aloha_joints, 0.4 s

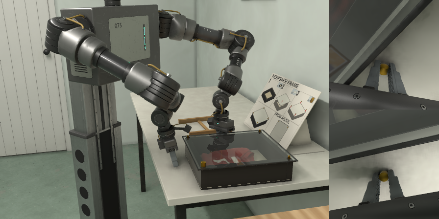R joints 66 -10 -122 104 -63 -41 -24, 289 47 15, 15 15 -98, 71 -70 0, 18. L joints 73 45 -125 114 -46 -32 -134, 360 307 14, 6 -2 -100, -96 26 -6, 17. Torso joints 854. Base. Camera 1066 -993 639, -59 75 -29, 79 61 -4
[1.267, 0.786, -2.176, 1.994, -0.811, -0.553, -2.347, 0.16, 1.150, -0.179, -2.127, 1.807, -1.103, -0.713, -0.413, 0.16, 0.854, 0.000, 0.000, 0.000]

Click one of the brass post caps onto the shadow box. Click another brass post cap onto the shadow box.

[1.286, 0.795, -2.175, 2.021, -0.832, -0.553, -2.328, 0.10, 1.155, -0.183, -2.123, 1.817, -1.115, -0.712, -0.396, 0.11, 0.854, 0.000, 0.000, 0.000]
